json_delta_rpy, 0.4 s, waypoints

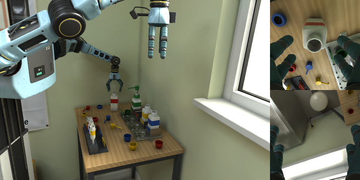R 576 -114 561, 0 0 -100, 0 100 0, 112, tips 19 -66 131, 19 66 131, -19 66 131, -19 -66 131. L 306 661 169, 0 0 -100, 100 7 0, 69, tips 19 43 131, 19 -43 131, -19 -43 131, -19 42 131. Base. Camera 553 -787 642, -6 95 -31, 100 7 4

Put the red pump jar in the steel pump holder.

{"right": {"position": {"x": 0.3, "y": 0.0, "z": -0.2}}, "left": {"position": {"x": -1.5, "y": -2.2, "z": -49.0}, "rotation": {"roll": -0.1, "pitch": 0.1, "yaw": -0.5}, "grip": 0.63, "thumb": {"thumb_x": 0.0, "thumb_y": 0.2, "thumb_z": 0.0}, "index": {"index_x": 0.0, "index_y": -0.3, "index_z": 0.0}, "middle": {"middle_x": 0.0, "middle_y": -0.3, "middle_z": 0.0}, "ring": {"ring_x": 0.0, "ring_y": -0.4, "ring_z": 0.0}}, "base": {"forward": -0.1, "left": -0.1, "turn_left": 0.0}}
